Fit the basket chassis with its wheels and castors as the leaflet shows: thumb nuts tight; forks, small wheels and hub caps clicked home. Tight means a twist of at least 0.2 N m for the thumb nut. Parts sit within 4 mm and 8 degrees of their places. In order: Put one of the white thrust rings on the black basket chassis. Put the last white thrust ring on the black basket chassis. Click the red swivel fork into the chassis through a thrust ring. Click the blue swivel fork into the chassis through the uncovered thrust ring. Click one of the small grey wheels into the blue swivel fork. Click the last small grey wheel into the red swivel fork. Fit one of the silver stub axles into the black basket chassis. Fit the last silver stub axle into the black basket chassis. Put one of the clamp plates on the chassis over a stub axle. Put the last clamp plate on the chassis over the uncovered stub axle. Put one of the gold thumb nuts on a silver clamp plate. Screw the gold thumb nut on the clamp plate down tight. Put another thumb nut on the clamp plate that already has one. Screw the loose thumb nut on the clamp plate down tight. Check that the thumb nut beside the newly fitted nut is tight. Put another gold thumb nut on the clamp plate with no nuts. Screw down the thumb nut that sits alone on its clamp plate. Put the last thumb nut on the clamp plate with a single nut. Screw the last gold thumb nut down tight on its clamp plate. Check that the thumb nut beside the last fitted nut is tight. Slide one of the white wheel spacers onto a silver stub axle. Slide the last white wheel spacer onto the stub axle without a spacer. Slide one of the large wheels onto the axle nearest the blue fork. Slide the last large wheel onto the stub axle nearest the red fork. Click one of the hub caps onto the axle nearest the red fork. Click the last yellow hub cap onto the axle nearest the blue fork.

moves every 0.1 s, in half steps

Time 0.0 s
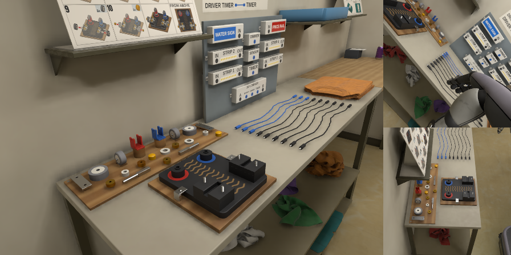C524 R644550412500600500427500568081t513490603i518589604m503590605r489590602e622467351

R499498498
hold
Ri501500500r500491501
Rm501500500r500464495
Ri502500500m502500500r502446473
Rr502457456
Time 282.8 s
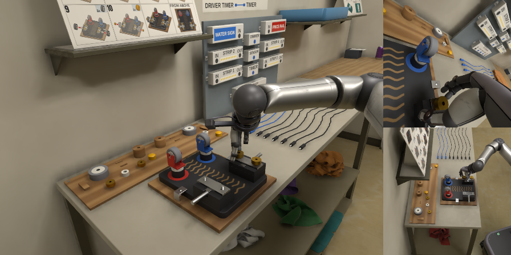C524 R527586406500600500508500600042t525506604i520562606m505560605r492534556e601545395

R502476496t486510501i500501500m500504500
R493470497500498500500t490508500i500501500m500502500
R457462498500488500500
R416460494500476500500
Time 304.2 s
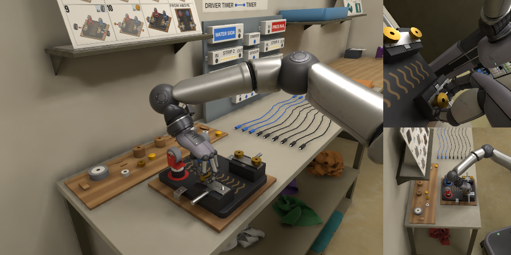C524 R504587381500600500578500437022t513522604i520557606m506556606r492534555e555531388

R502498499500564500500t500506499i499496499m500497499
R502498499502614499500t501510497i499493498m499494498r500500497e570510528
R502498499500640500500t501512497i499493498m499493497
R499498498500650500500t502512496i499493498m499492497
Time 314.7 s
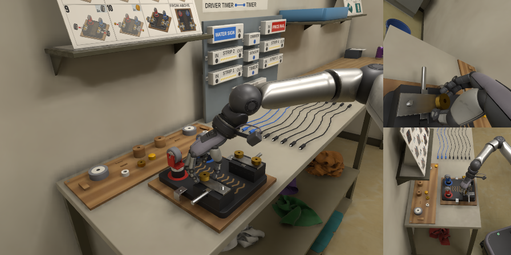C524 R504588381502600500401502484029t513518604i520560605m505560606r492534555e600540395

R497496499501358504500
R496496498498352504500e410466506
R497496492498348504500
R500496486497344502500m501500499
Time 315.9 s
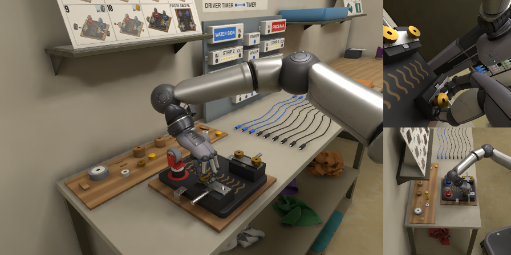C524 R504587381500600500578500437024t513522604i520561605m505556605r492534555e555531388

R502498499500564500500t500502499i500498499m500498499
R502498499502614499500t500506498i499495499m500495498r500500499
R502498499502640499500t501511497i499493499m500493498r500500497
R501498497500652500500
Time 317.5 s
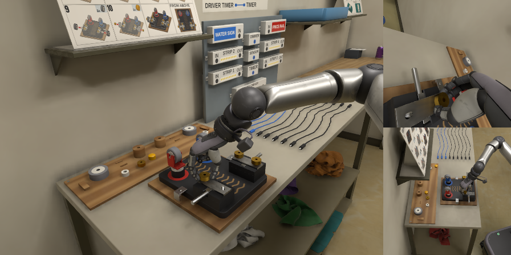C524 R505588381502600499403503523018t512525604i520557605m505554605r492535548e598539395

R495496496503652505500
R495496496505656504500r499501499
R496496498505656504500
R496496498506652501500
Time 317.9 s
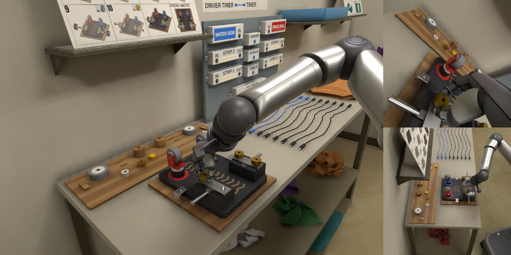C524 R504588381501600498459502591018t512525604i519556605m504553605r491536547e580523391

R496496498506614501500
hold
R496496498503532501500
hold
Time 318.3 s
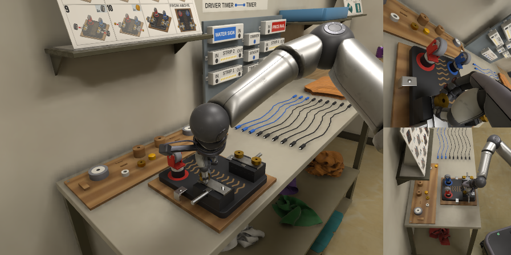C524 R504588381500600499506501600018t512524604i519556605m504553605r491536547e568517386

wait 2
Rt503510498i500497499m501496499
Rt501504499i500499499m500499499
Rt500499500i500501500m500501500
R497498499t500498500i500502500m499502500
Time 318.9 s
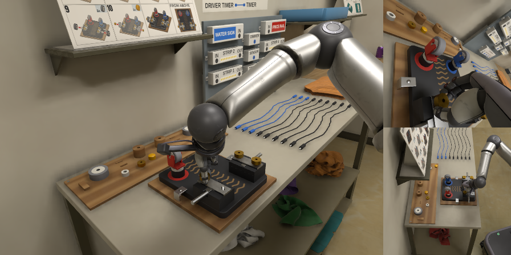C524 R504588381500600500508500600019t511524604i519556605m505554605r491536547e567517386

R497498499t500497500i500503500m500503500
Rt501497500i500503500m500503500
Ri500501500
Rm500503500r500499502
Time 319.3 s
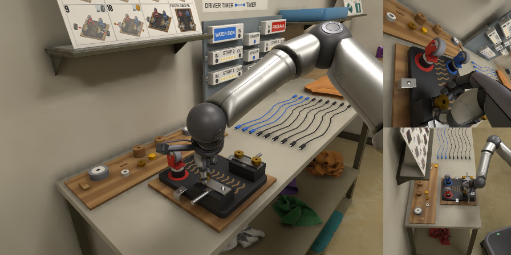C524 R504587381500600500508500600027t512520604i519559605m504558606r491536547e567517386

R501498497500494500500i500500501r500499504
R501498497500458500500t501499500i500501500r500500505e538516517
R499498498500412500500m501501500r501499505
R502500499500376500500r501499504
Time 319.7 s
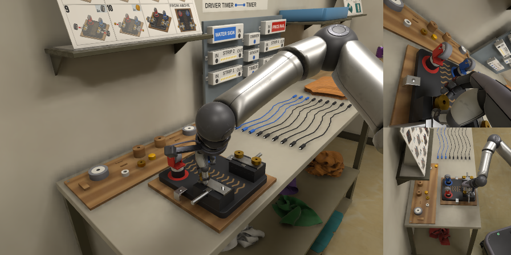C524 R504587381501600499482501598029t512519604i519560605m505560606r491535553e571519388

R502498499501356502500r500499503
R502498496501348502500e640602535
R499498496501346502500r500500501
R499498496502350503500i501500500
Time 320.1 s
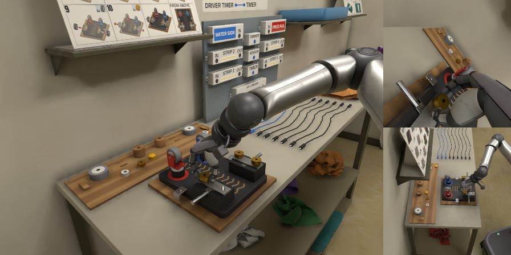C524 R504588381502600498417503556029t513519604i519560605m505560606r491534555e592531394

R499498498502356503500r500500501
R499498498502360506500
R497498499501364504500
R497496499501364504500
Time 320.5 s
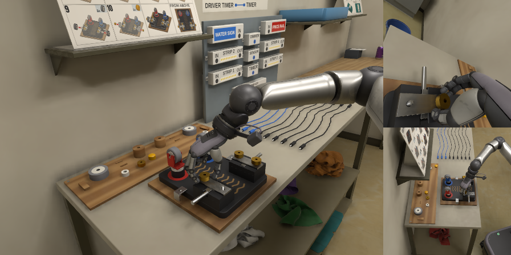C524 R504588381502600499401502484029t513519604i520560605m505560606r491534556e600542395

R496496501501360504500
R497496499499356503500
R497496495498350504500
R495494493498346504500m500499499e382470501
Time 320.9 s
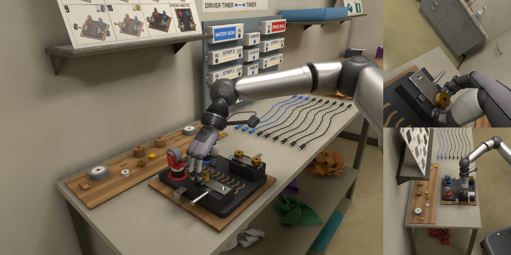C524 R505588382502600502440502420029t513519604i520560605m505561606r491534556e590536395

R495496493495344503500
R495496493495342503500
R495498493496342501500
R498498494498344501500t500504500i500496500m500496500
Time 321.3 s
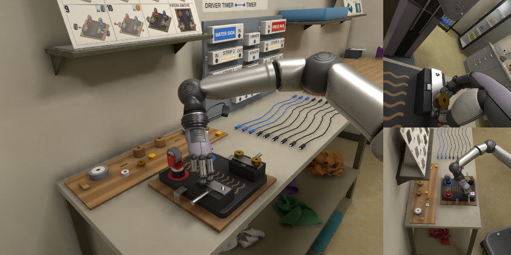C524 R504588381500600501520501402029t513519604i520560605m505560605r491534556e570532394

R498498494497344499500
R499498496499358498500t500504500i500496500
R501498497499400498500t500503500i500496500m500496500
R501496497500458500500t500503500i499500500
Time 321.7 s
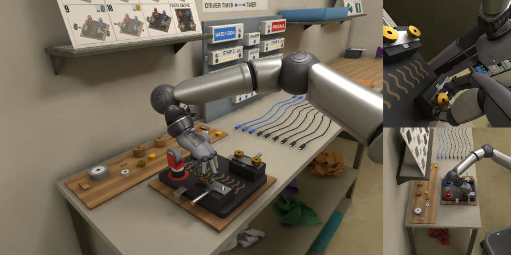C524 R504588381500600499578500437021t513523604i521557605m505555605r491534556e556531388

R502498499500532500500t500499500i499499500m500501500
R502498499500592500500t500504499i499497499m500500499r500500499e550510524
R502498499502630499500t500508498i500495499m500497499r500500497
R502498499500648500500
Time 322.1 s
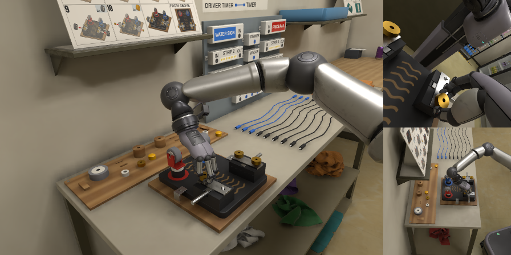C524 R504588381500600501544501410019t511524604i520556605m505555605r491534554e561531391

R502496499500654500500t502509498i499495499m500496499
R501496497498656501500t503510498r500500498
R501498497497656499500t504510497i499494498m500495498r500500498e635528517
R501498497497654502500r500500498
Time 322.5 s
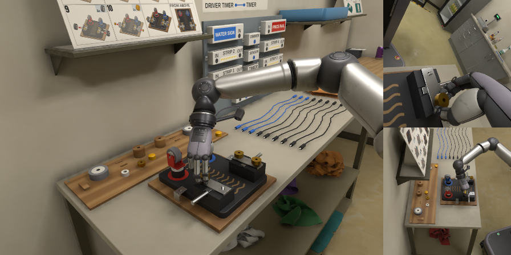C524 R504588381501600502463502407018t512525604i520556605m505555605r491534551e579533395

R501498497497652502500r500500498
R499498496498646504500r500500498
R498496494498642504500
R498496494499638506500r500501498
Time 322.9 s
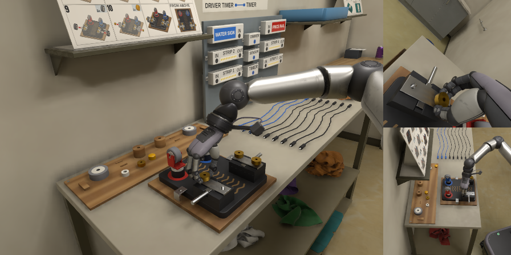C524 R504588382502600501408503461018t513525604i520556605m505555604r491534549e596539395

R498496494499636506500e534526496
R497496495499636506500
R497494495501638504500e474472501
R497496495502644503500r500501499
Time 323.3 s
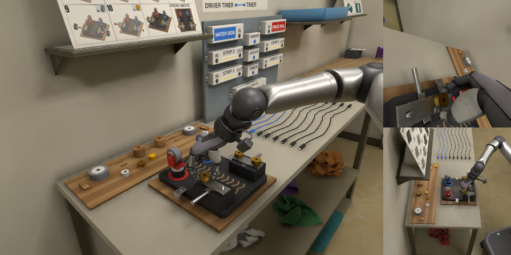C524 R505588381502600499405503532018t512525604i520556605m505555604r491535548e599540395

R495496496502650503500
R495496496505654504500
R496494498505656504500
R496494498507656503500
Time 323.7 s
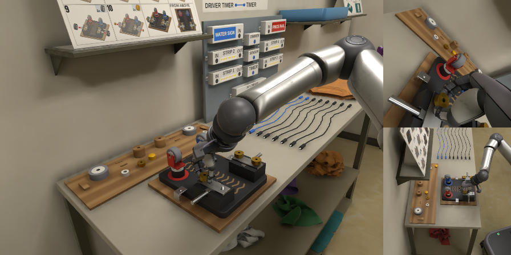C524 R504588381501600498459502591018t512524604i520555605m505554604r491536547e583525392

R496494498506634501500
R496494498506592501500
Rt506512497i499496499
hold
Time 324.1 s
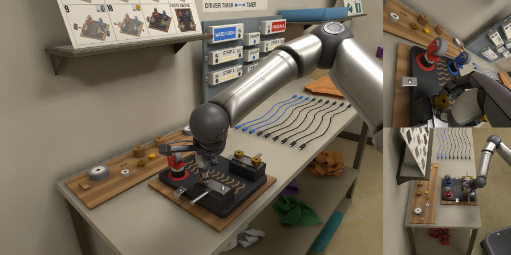C524 R504588381500600499506501600019t510524604i520554605m505554604r491536547e568517386

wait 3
Rt504506499i499498500m500498499
Rt500501500i500499500m500499500
Rt500499500i500501500m500501500
Rt500498500i500503500m500503500
